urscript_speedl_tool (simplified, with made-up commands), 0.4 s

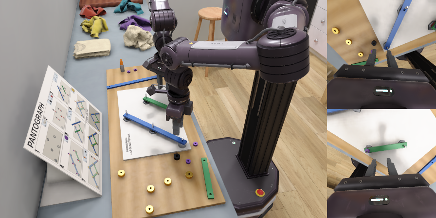R -18 643 927, 0 100 0, -78 0 62, 31. L 29 634 672, 0 100 0, 33 0 94, 30. Base. Camera 1541, -2 63 77, 100 3 0

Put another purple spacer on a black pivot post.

right: speedl(in_tool([-0.072, 0.216, -0.006, 0.00, 0.01, 0.39]), a=5)
right: rq_move(184)
left: speedl(in_tool([-0.097, 0.084, 0.043, 0.00, 0.00, -0.60]), a=5)
left: rq_move(185)
set_base([0.000, 0.000, 0.000])
